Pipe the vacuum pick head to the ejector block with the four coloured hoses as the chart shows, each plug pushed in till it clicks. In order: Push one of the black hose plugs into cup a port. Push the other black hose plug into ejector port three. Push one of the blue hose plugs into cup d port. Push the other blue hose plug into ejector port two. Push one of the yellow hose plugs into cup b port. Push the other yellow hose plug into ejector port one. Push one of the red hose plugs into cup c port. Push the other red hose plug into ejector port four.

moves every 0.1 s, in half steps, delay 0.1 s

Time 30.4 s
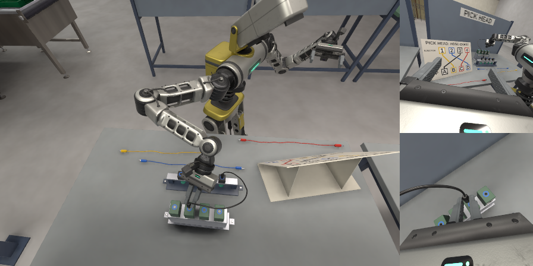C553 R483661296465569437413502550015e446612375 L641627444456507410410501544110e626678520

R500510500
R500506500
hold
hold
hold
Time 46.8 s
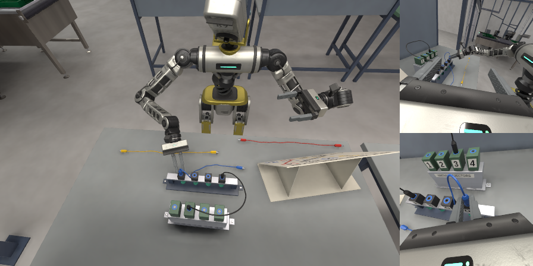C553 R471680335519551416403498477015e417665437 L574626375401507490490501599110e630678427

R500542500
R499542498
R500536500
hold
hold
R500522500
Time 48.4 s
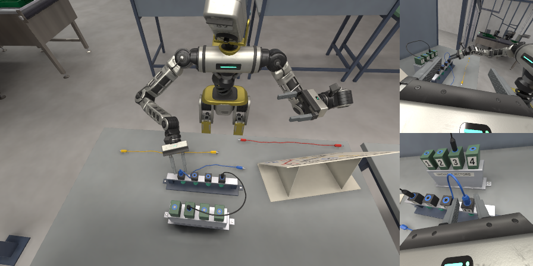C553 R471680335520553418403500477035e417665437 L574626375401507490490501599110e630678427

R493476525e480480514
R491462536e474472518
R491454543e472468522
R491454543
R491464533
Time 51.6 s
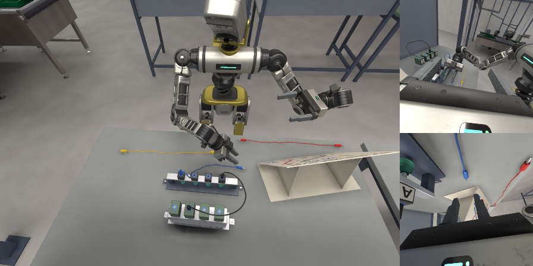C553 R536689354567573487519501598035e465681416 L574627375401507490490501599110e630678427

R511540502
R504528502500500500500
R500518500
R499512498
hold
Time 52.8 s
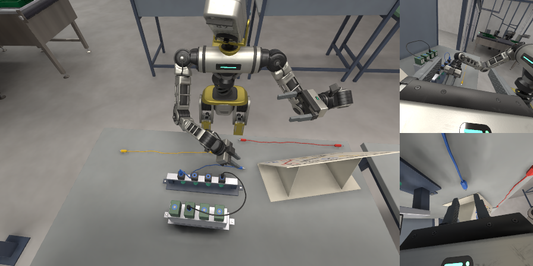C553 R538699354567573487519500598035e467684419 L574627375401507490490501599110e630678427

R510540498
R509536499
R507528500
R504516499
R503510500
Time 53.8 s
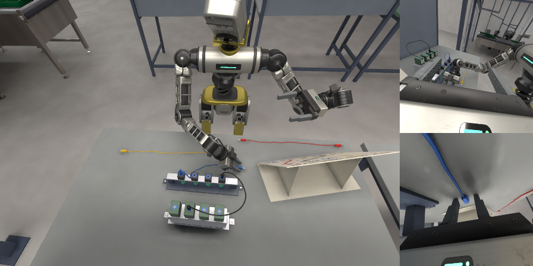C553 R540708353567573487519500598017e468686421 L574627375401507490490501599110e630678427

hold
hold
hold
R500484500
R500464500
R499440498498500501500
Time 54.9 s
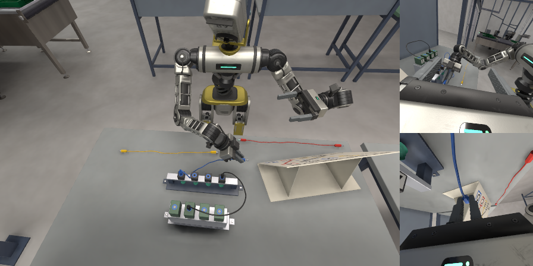C553 R539678350563576484513510599015e469674408 L574627375401507490490501599110e630678427

R482390457467474523500
R477398446460468530500
R469412434455464537500
R461424427451462542500
R451440420450460547500
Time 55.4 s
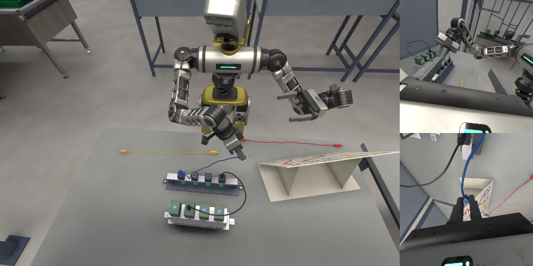C553 R532652335546584470475544586015e468648394 L574627375401507490490501599110e630678427

R447452417451458552500
R441462416453458555500
R436470415454458557500
R429482416456460560500
R425494418460462562500
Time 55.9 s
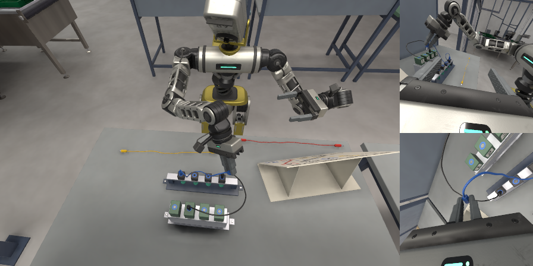C553 R516642312518583447424546546015e465630391 L574627375401507490490501599110e630678427

R423510422463466565500
R423528429467470565500
R437550444475476554500
R454566462484482540500e485538506
R473568480490490524500
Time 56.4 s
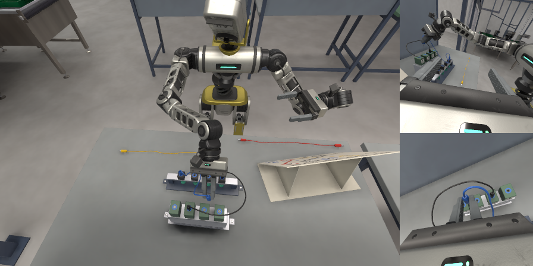C553 R498651296494570429401507516015e461632392 L574626375401507490490501599110e630678427

R486560490494496512500
R495544496
R499532498
R500520500501500502500
R500512500
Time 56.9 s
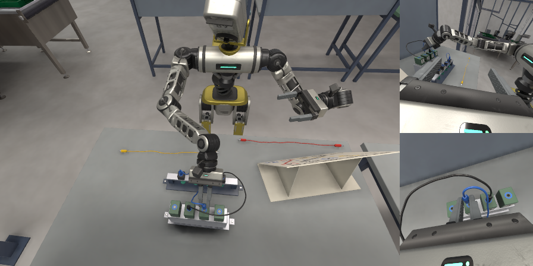C553 R496662294491567427401502514015e460638393 L574627375401507490490501599110e630678427

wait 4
R500500500
hold
hold
R500510500498500501500
R498518501
R498520501
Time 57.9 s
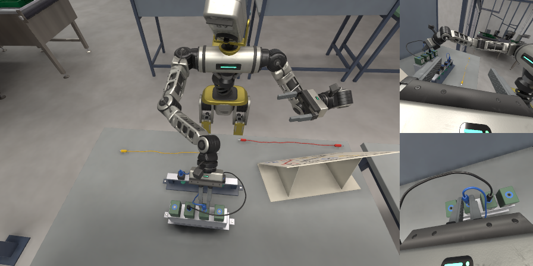C553 R496664295491567426401501514015e460639393 L574627375401507490490501599110e630678427

R500516500
R500518500
R500522500
R500530500
R500536500
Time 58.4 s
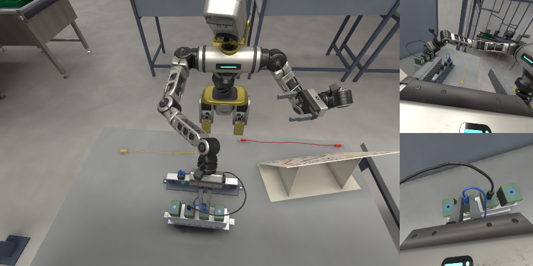C553 R496668295490566426401501514015e459641393 L574626375401507490490501599110e630678427

R500536500503500500500e498502501
R499542498
R499542498
R500536500
hold
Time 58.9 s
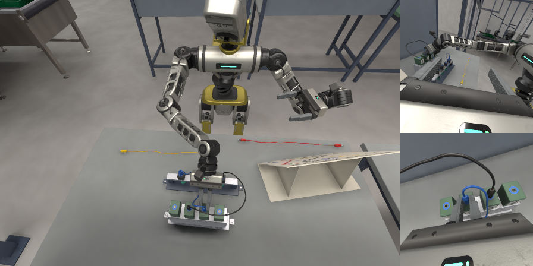C553 R496670295490564424401501514015e459641394 L574626376401507490490502599110e630678427

hold
R500522500
R500510500
R500502500
R500496500
hold
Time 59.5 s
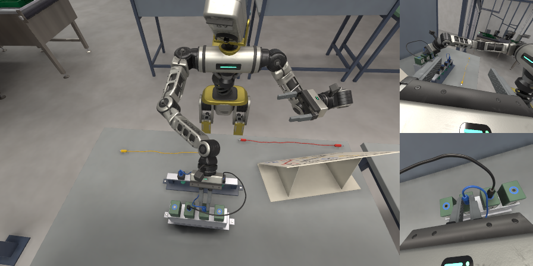C553 R496670295490566426401500514015e459640393 L574627375401507490490501599110e630678427

hold
R500498500500500500520
R501498502
R501494504
R500488510
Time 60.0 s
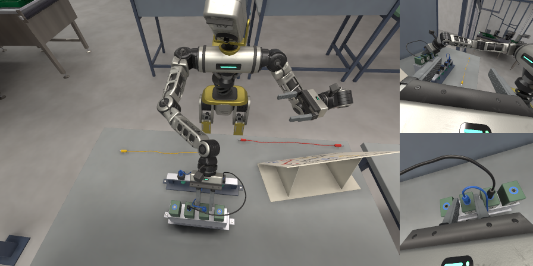C553 R496669295490567426401500513035e459640393 L574626375401507490490501599110e630678427

R502472520
R505458531
R505450538
R502448538
R503460529
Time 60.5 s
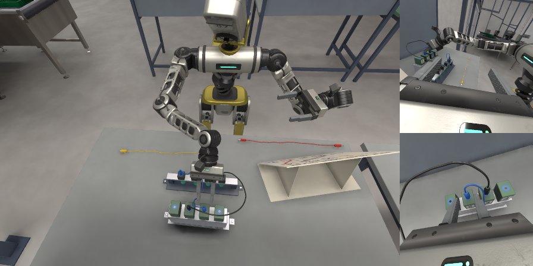C553 R497660302490567426401500514035e453637394 L574626375401507490490501599110e630678427

R503476518
R503488508
hold
hold
R500500500
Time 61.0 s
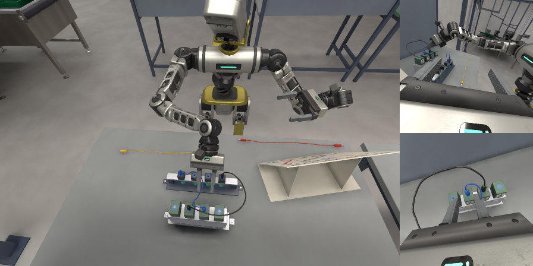C553 R497655305490567426401500514035e452636394 L574626375401507490490501599110e630678427

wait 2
R500494510500500497500
R502486523501502492500
R504490541509510474500
R507498556515516455500
R509506572523524442500
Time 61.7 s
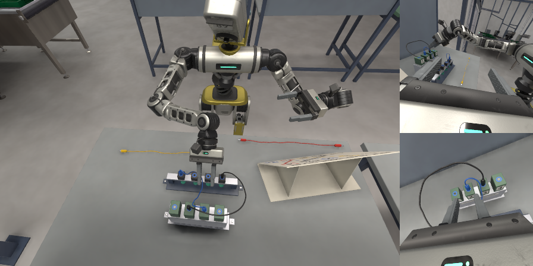C553 R498653314499572431404518520035e448637396 L574627375401507490490501599110e630678427

R510512584530528435500e464536522
R513518588535532434500e462538526
R513524591538534436500e469548529
R514528593542536439500e476554532
R511532592548536442500
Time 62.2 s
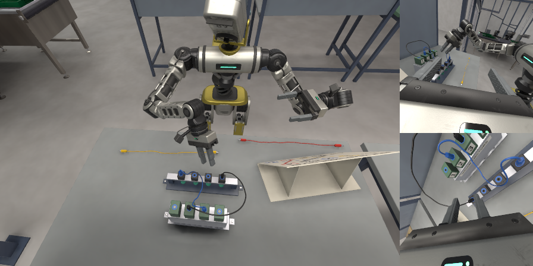C553 R502657337527583451438554557035e439649403 L574626375401507490490501599110e630678427

R511538592551536447500
R511544592554536452500
R511552590557534455500
R510558588558532461500
R510568584559530466500
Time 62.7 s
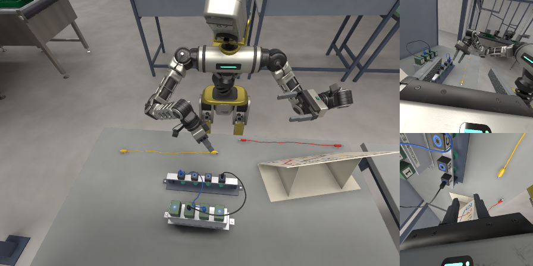C553 R504669361553583480483533593035e434665415 L574627375401507490490501599110e630678427

R510576576555528471500
R508580560544522479500
R504578544532514487500
R502570528518506495500
R501558516
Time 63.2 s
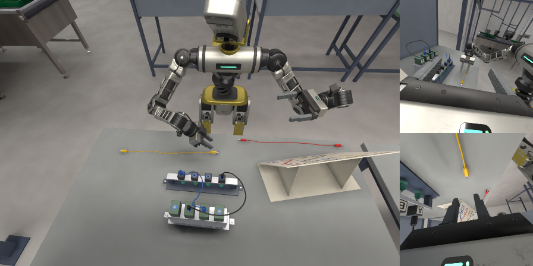C553 R506689376564576498503500600035e432676430 L574626375401507490490501599110e630678427

R500542507
R498530501
R498518501
R500510500
hold
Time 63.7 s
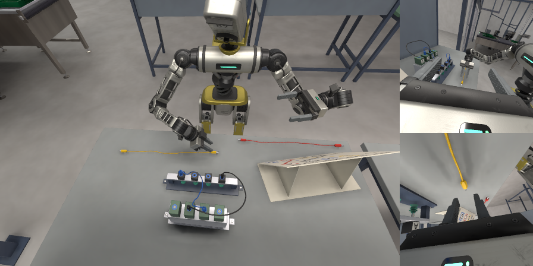C553 R506697377564577498503499600035e432678434 L574627375401507490490501599110e630678427

R500502500
hold
R500500500
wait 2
R503512500
R506524501
R510536500
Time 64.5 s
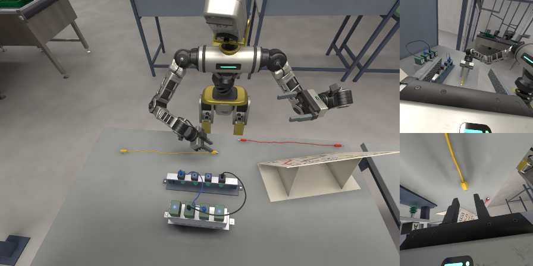C553 R506699377564577498503500600035e432679434 L574627375401507490490501599110e630678427

R510542500499502498500
R510536500
R507526500
R504516499
R502510499
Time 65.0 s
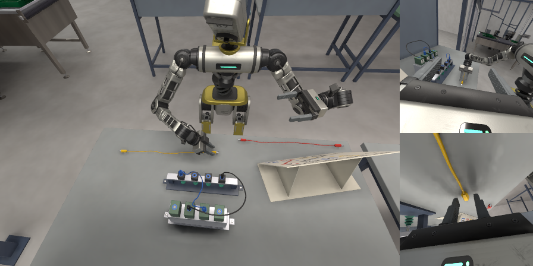C553 R509707377565576498504500600035e434682437 L574627375401507490490501599110e630678427

R500504500
hold
R500500500500500500465
hold
hold
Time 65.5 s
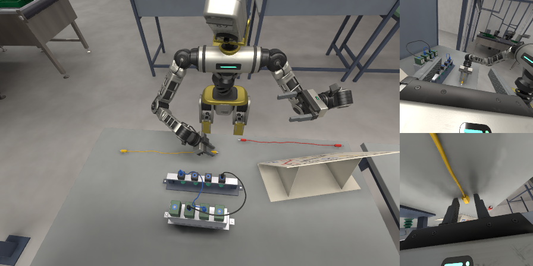C553 R509708377565576497504500600015e434682437 L574627375401507490490501599110e630678427

hold
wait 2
R500484500
R501464502
R505440504
R513420508e505490472
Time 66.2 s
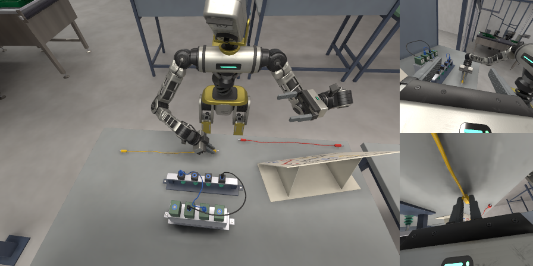C553 R509703377565576497504500600015e433680435 L574627375401507490490501599110e630678427

R524400513494496502500
R531388517487492502500
R539382517476486504500
R543384516469480507500
R545388515459476511500
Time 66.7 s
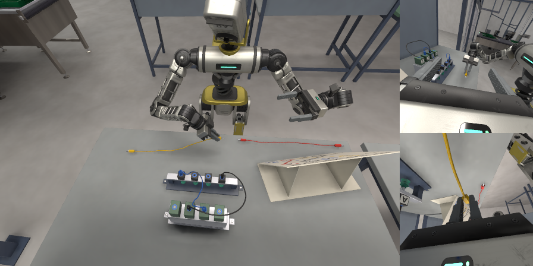C553 R517675381563577492497513599015e437673420 L574626375401507490490501599110e630678427

R547392511453472516500
R546396502444466522500
R539404492437460529500e529394423
R526422477432456535500e516392442
R511438460431454541500e510406461
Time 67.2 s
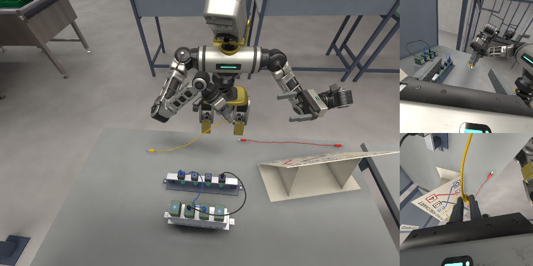C553 R528647381552580469461554575015e446649400 L574627375401507490490501599110e630678427

R494462443434454546500
R480482429438456551500
R463504416443460555500
R451522410449462556500
R443540408455466554500
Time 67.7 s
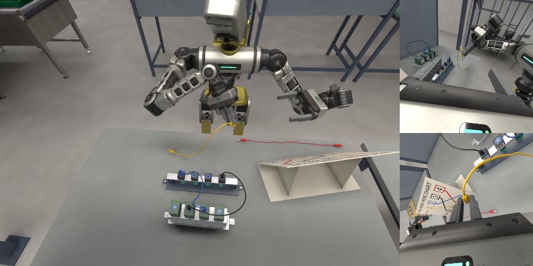C553 R523642363533575442415550516015e441637399 L574626375401507490490501599110e630678427

R439552409461472549500
R435564411468476545500
R437572417474480540500
R446574430482486530500
R457572445488492521500
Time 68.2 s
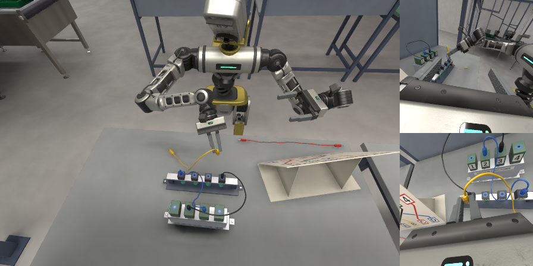C553 R507657340519566427402511484015e431641406 L574626375401507490490501599110e630678427

R469564463494496512500e486516515
R480556478e489514512
R489540488e494514509
R494530495e497514507
R498520497e501514504
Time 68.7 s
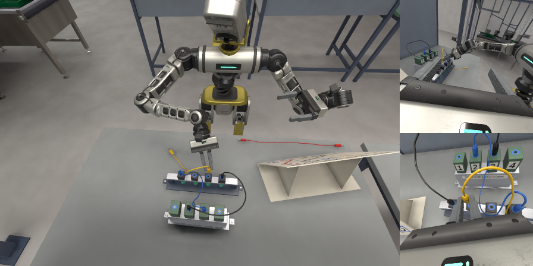C553 R501672332517564425402503481015e429645408 L574626375401507490490501599110e630678427

R499512498e500508503
hold
hold
R501500502
hold
hold
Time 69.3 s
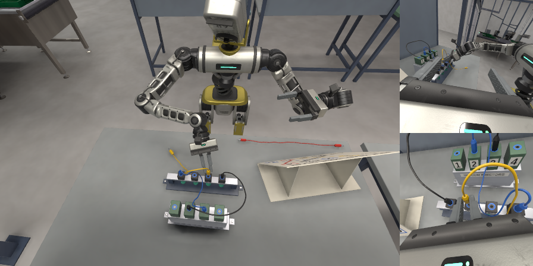C553 R501674332516564425402503481015e429646409 L574627375401507490490501599110e630678427

hold
R498510501498500501500
R498518501500500503500
R498518501500500503500
R500516500
R500518500
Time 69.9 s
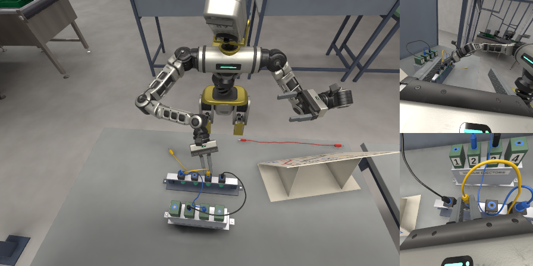C553 R500677332516564425402501481015e429648409 L574627375401507490490501599110e630678427

R500522500
R500528500
R500536500
R500536500
R500542500
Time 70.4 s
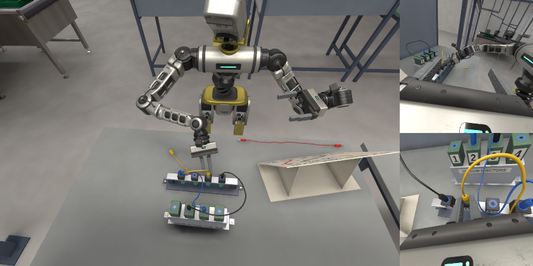C553 R500680332516561423402501481015e429650410 L574626376401507490490501599110e630678427

R500542500
R500536500
hold
hold
R500522500
R500510500
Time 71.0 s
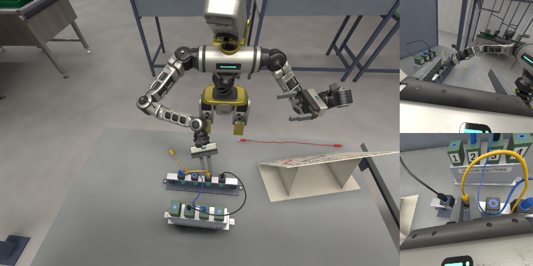C553 R500681332516561422402501481015e429651411 L574626375401507490490501599110e630678427

R500502500
R500498500
R501496502
hold
hold
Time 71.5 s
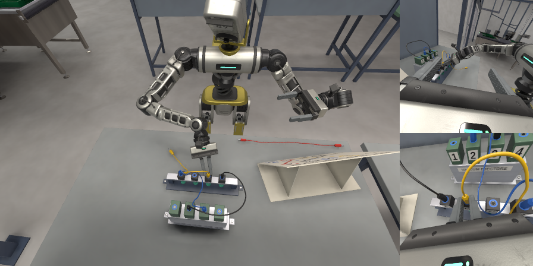C553 R500681332515564424402501481015e430650410 L574627375401507490490501599110e630678427

R501498502500500500520
hold
R499494506
R497488510
R495474521
R493460532e480476507
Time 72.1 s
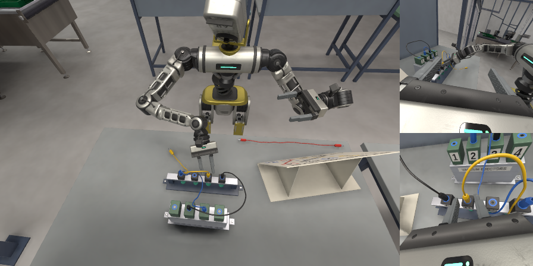C553 R500679334515564424402501481035e428649411 L574626375401507490490501599110e630678427

R491450540
R491450540
R493462529
R495476518
R499488508
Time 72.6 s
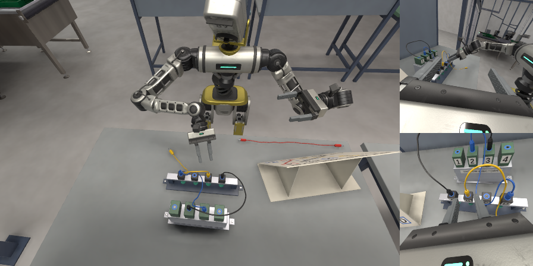C553 R498667343515564424402501481035e424644412 L574626375401507490490501599110e630678427

R500494503
hold
hold
hold
R494494502505498507506
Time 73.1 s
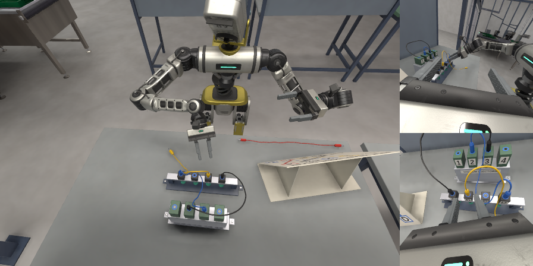C553 R498666343515564424402501481035e424643412 L574626375401507490490501599110e630678427

R486490505512496514500
R474502511523494526500
R462522519534490538500
R447536530544486545500
R435542540552482549500
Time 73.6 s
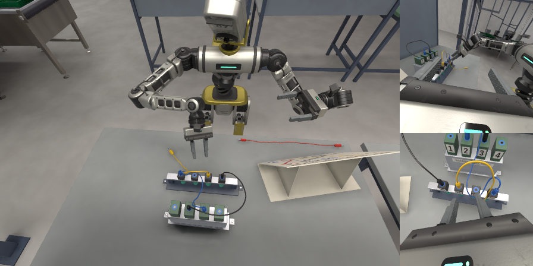C553 R490669348501582443406481471041e425636410 L574627375401507490490501599110e630678427

R428542548555480547500
R425538553559480542500
R423532557562480540500e502480496
R422526559563478534500e499466498
R423526564564480528500e498452497
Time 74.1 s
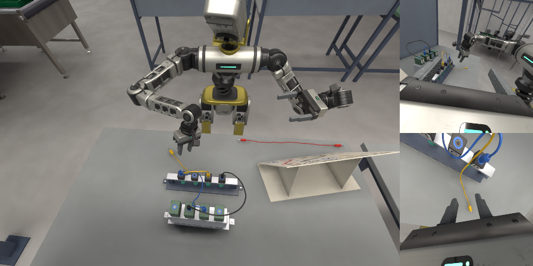C553 R470679362473596491425473440041e425629408 L574626375401507490490501599110e630677428

R423528564565482523500e500454497 Le502506496
R434536556559486515500e505472497
R451546544550490509500e508486494
R467554530532494504500e514500488
R483552514517498503500e510508493
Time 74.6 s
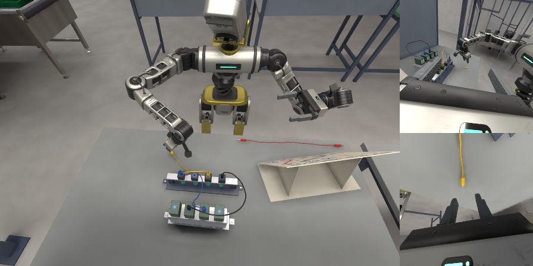C553 R454690375460586531436497423041e427623407 L574626375401507490490501599110e630678428

R493542507 Le502502499
R498528501503500500500
R500516500
R500512500
R500506500
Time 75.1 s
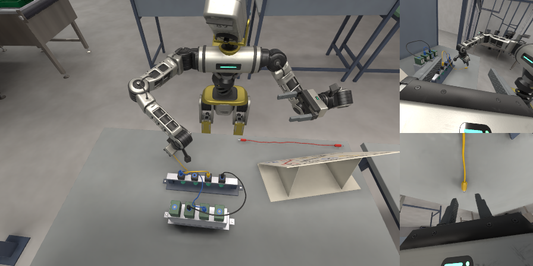C553 R453697376459585534436500423041e428625406 L574627375401507490490501599110e630678427

hold
hold
hold
hold
R498512501
R495524503
